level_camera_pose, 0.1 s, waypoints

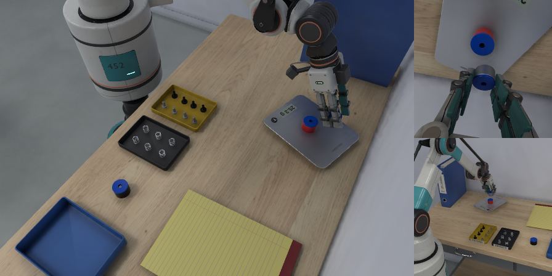R 308 644 549, 35 90 -25, 58 0 82, 39. Camera 736, -3 80 60, 100 4 0
R577661387535590475558500582039

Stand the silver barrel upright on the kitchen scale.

R577669387535590475558500582030
